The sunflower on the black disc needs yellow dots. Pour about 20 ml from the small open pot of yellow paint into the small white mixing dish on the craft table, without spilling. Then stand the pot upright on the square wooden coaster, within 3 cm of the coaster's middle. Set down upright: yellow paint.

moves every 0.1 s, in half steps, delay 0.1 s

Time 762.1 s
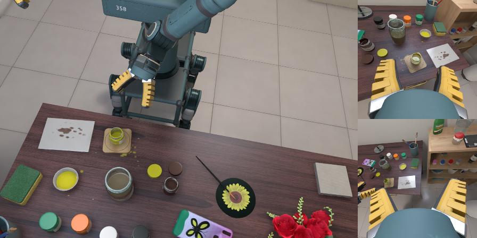C559 R403623399500562422400500500087e422532492 L482675373458557429414501552071e550578397

hold
hold
hold
hold
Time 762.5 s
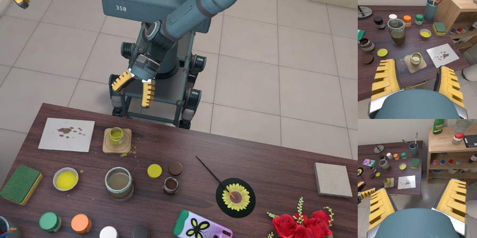C559 R403623399500562421400500500087e422532492 L482675373458557429414501552071e550578397

hold
hold
hold
hold
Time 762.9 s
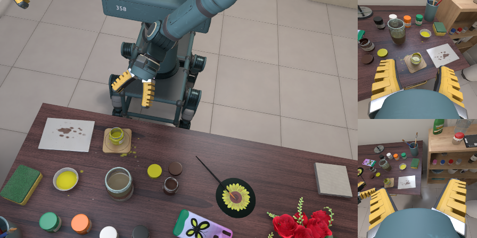C559 R403623399500562422400500500087e422532492 L482675373458557429414501552071e550578397

hold
hold
hold
hold
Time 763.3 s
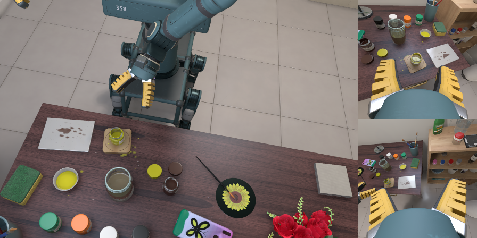C559 R403623399500562422400500500087e422532492 L482675373458557429414501552071e550578397

done
